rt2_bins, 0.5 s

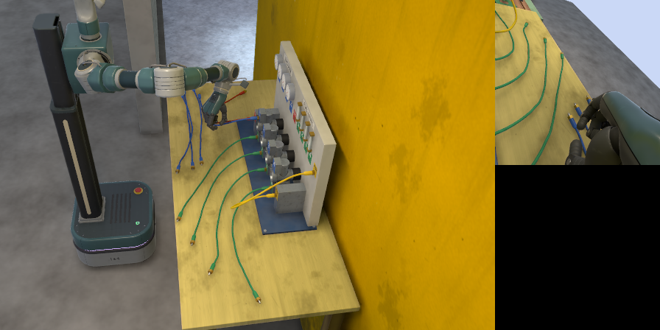R 509 -251 125, 13 -16 -98, -75 -66 1, 7, tips 17 31 106, 18 63 108, 7 44 74, -10 40 66, -22 39 60. Base. Camera 348 -1707 1295, 14 72 -68, 99 -15 5

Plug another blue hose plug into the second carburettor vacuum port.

0 87 119 90 125 125 28 237 128 128 128 128 128 128 128 128 128 128 128 128 128 128 128 128 128 128
